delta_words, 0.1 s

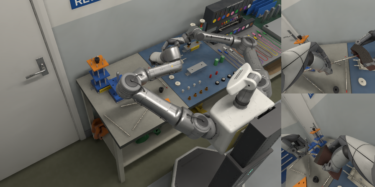R 185 1161 1263, -39 55 -74, -88 0 47, 36, tips 13 20 135, 25 73 136, 7 71 136, -11 78 132. L 118 1148 1163, 12 96 25, 89 0 -46, 0, tips 18 -43 123, 20 -59 124, 7 -48 68, -11 -47 60. Base. Camera 1362, 1 78 63, 100 -1 0

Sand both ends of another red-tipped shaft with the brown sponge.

R left 19 down 1 away 10 cw 4 tipleft 1 close 15t501508500i500497499m500496499r500498500 L left 1 away 1 tipaway 0t503472484i506526480m500500500r500500500 B500500500
